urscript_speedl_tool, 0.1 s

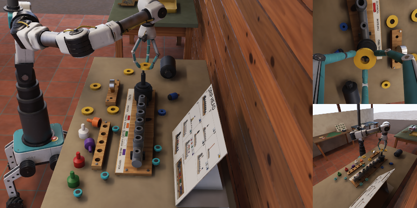R -33 811 1516, -4 100 -1, -78 -3 62, 51, tips 0 -31 199, 27 16 199, -28 17 199. Base. Camera 1024, 1 56 83, 100 -2 0

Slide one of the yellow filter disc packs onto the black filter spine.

speedl(in_tool([-0.004, 0.025, 0.038, 0.06, -0.02, -0.02]), a=5)
rq_move(202)
set_thumb([0.000, 0.000, 0.000])
set_index([0.000, 0.000, 0.000])
set_middle([0.000, 0.000, 0.000])
set_base([0.000, 0.000, 0.00])
